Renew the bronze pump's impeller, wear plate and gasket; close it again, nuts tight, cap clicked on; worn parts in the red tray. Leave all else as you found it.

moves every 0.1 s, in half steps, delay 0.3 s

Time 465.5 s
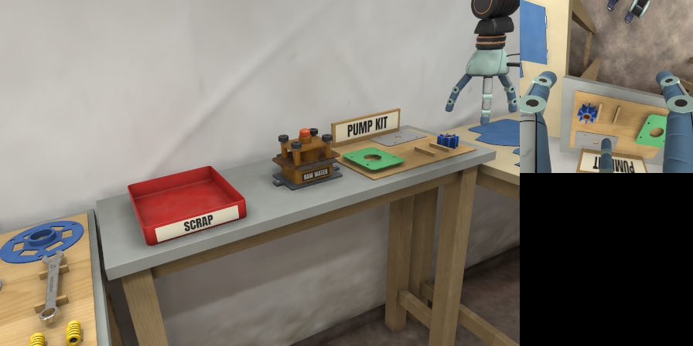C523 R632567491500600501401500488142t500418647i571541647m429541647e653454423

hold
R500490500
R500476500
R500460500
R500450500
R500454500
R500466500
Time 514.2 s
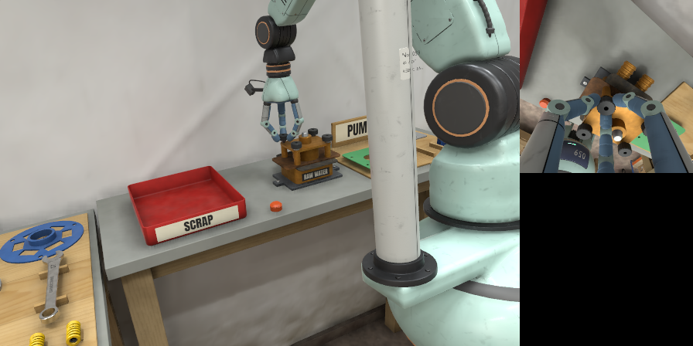C523 R509572494500600500583500556020t500482647i515510647m484509646e549458437

R500498502500382500500
R500498502500380502500
R500498502500380502500
R500498502500380502500
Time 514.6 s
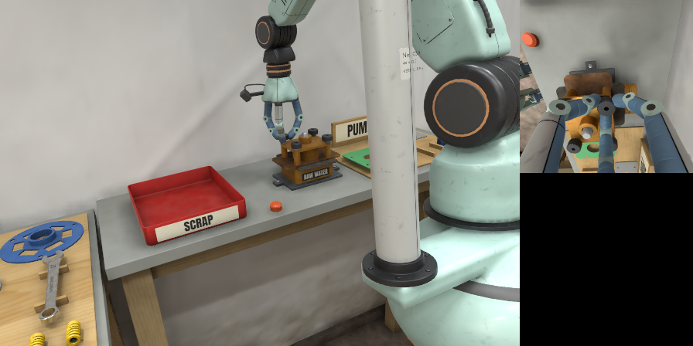C523 R509572494500600500508500600019t500483647i515509646m484508646e549458438

R500498502500380500500
R500498502500380500500
R500498502500380502500
R500498502500382502500
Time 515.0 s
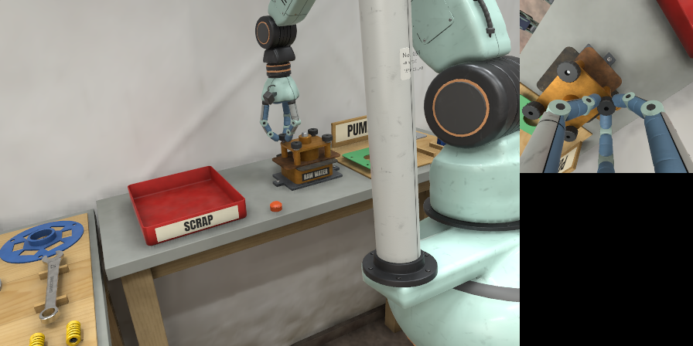C523 R509572494500600500427500568019t500483647i515509646m484508646e549458438

R498498502500382502500
R498498500500380502500
R500500500500380500500
R500500500500382500500i478485485m522486486
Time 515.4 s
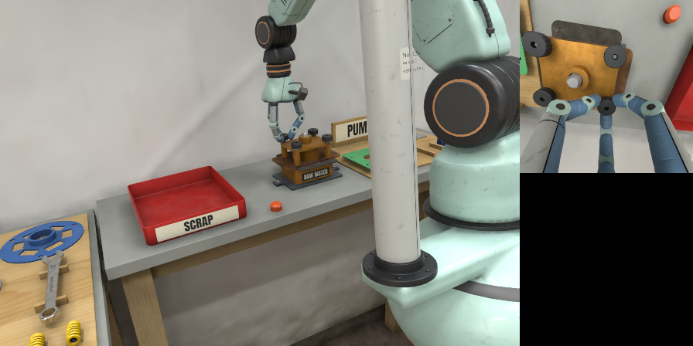C523 R509572494500600500401500485019t500483647i515509646m484509646e549458438

R500500500500382502500
R500500500500382502500
R500498500500382500500
R500496500500392500500
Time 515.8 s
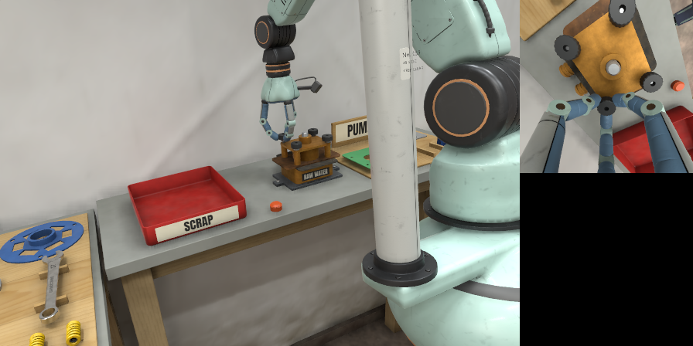C523 R509572494500600500450500413019t500483647i515509646m485509646e549458438

R500496500500434500500
R500498500500474500500
Rt500518491i480487487m519487489
Rt500515493i484490490m515489492
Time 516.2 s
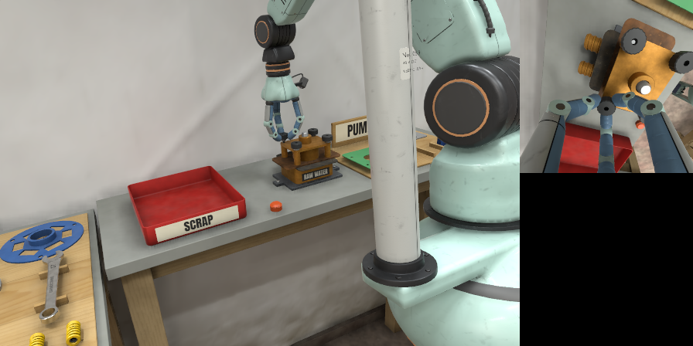C523 R509572494500600500532500405019t500483647i515508646m485509646e549458437

R500496500
R500480500m515488491
R500462498500504500500
R501456492500518500500
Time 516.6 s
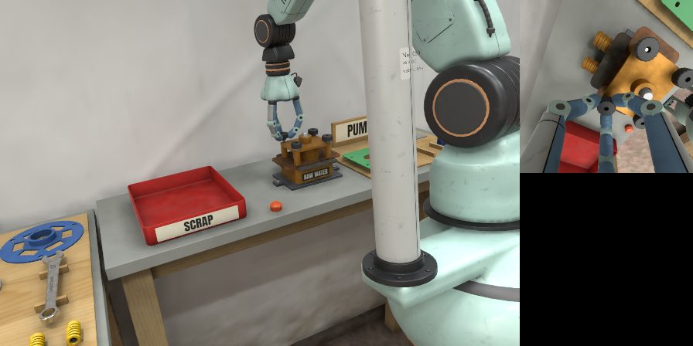C523 R509571494501600500543500410019t500483647i515509646m484509647e549457437

R502464484500536500500
R503480474500560500500i486488491m517489491
R504494464500580500500t500516492i485488490m518489490
R503498458500592500500t500518491i483486488m520488488
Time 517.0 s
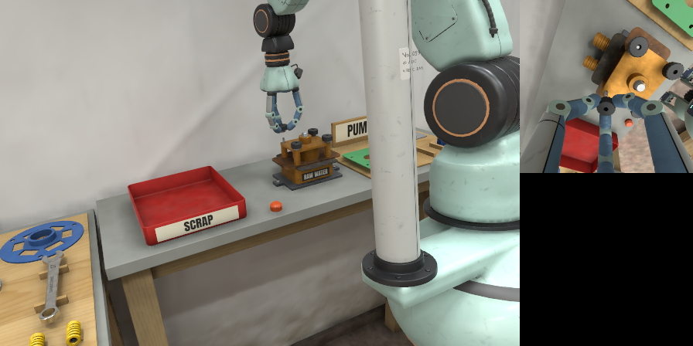C523 R509565493500600500538500407019t500483647i515509646m483508647e551455434

R503500458498596498500t500520489i480486486m522486486
R505500458498598498500t500521489i479485486m523485485
R505500458500598498500
R503500458500598500500
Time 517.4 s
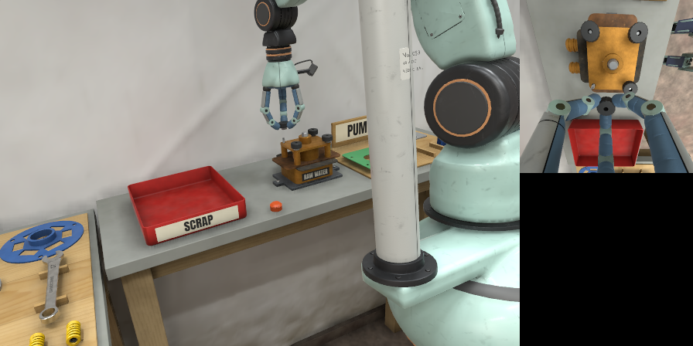C523 R509562486500600501483501401019t500483647i515509646m484508647e554452429

R503500458500598500500
R505500458500600498500
R505500456500600498500
R505500458500598500500
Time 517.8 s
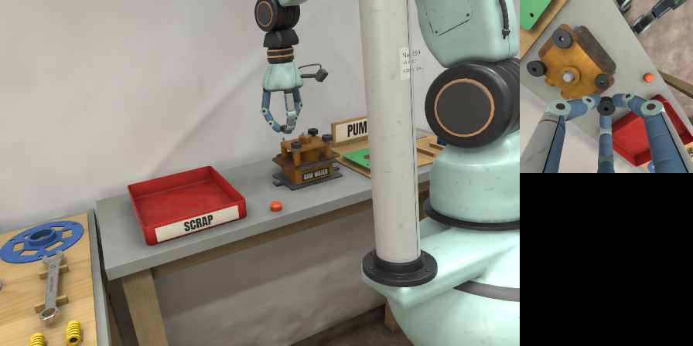C523 R510562477500600500422500438019t500483647i515508646m484508647e556449424

R503498458500598500500
R505500458498598500500
R505504458498596500500
R504516460500594500500
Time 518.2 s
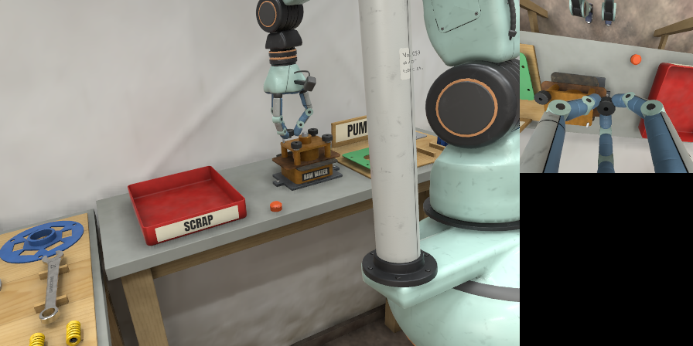C523 R511562468500600500400500507019t500483647i515508646m484508647e559447418

R502534462500588498500
R501562472500566500500
R502586484500540500500
R503598492500520500500
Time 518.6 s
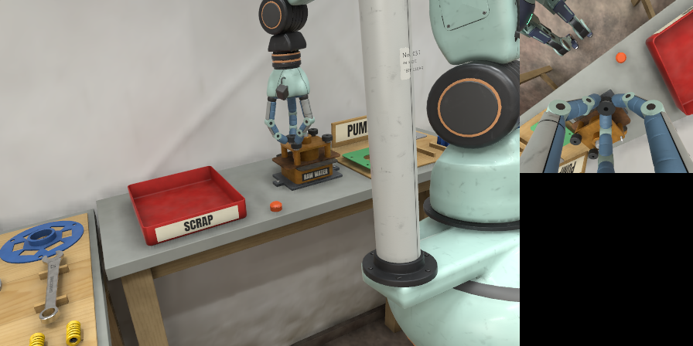C523 R512564459500600500430500572019t500483647i515508646m484508647e562445415

R500598496500508500500
R500582498
R500564500
R500542500
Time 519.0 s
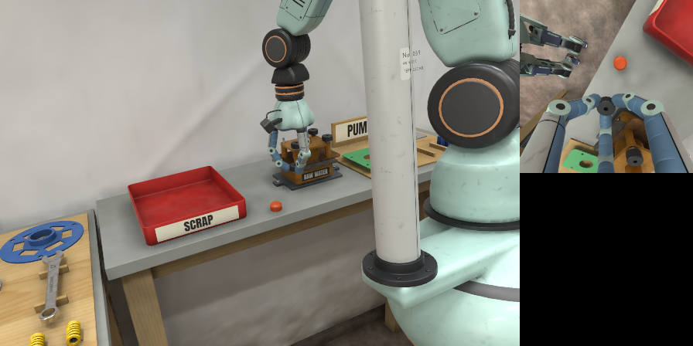C523 R512581454500600500459500591019t500483647i515508646m484508647e553449422

R502526500t500518491i482486488m519486488
R500512500t500517492i485487490m517487490
R500504500t500515493i486488491m515488491
Rt500516492
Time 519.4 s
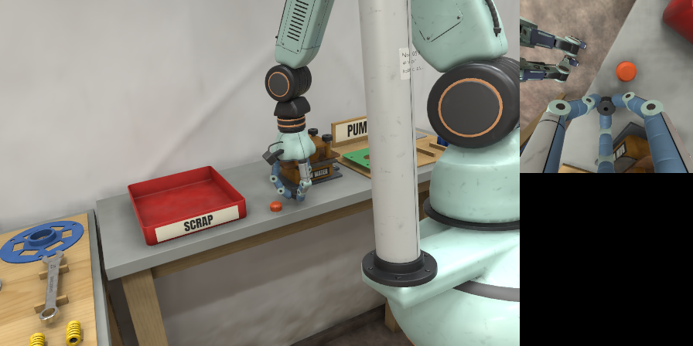C523 R512596454500600500460500592019t500483647i515508646m484508647e544456430

hold
Rt500512495i489491494m512492494
Rt500504498i496497498m504497498
Rt500499500i501500500m499500500
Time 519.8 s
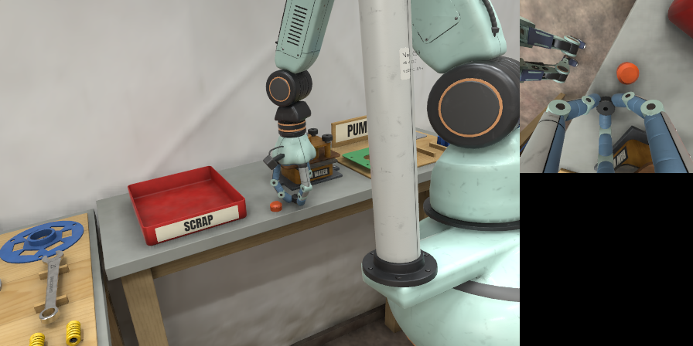C523 R512597454500600500460500592019t500482647i515508646m483508647e543457431

Rt500497500i503501500m497501500
Rt500495500i504502500m496502500
Rt500494499i506504500m495504500
Ri504503500
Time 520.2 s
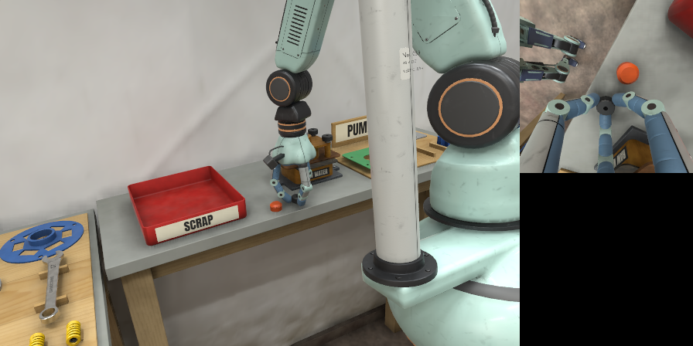C523 R512597454500600500460500592023t500480647i516509646m482508647e543457431

Rt500498499m498502499
Rm500501500
hold
hold
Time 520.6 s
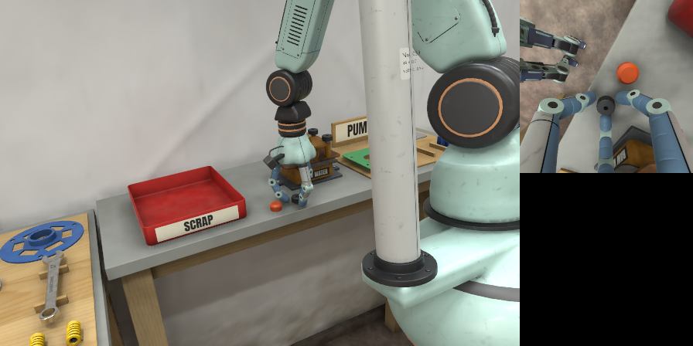C523 R512597454500600500460500592035t500474646i522512646m478512647e543457431

hold
R500496500
R500476500
R500454500
R500426502500506500500
R500406504500516500500
R501402510500532500500
